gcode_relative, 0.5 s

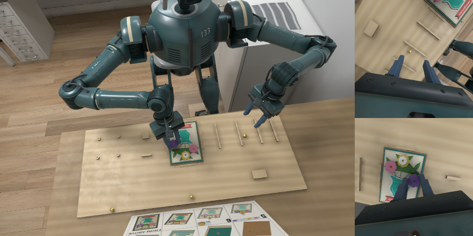R 452 -126 45, 31 11 -94, 34 -94 0, 31. L 437 170 106, 11 -29 -95, -94 -34 0, 51. Base. Camera 821 -126 851, -51 3 -86, 16 99 -5

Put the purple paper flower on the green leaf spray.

T1 G91 G1 X19.4 Y7.4 Z-4.6 A0.0 B0.0 C-0.5 S20.6
